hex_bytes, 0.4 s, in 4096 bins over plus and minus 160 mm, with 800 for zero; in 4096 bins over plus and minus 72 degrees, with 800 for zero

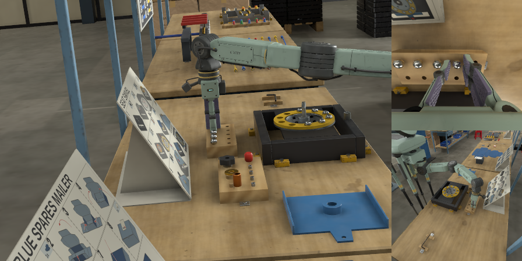R 6 558 1864, 0 100 0, 1 0 100, 28. Base. Camera 614, -3 29 96, 100 9 0

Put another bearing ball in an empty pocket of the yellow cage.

800800800800800800FFF800800800
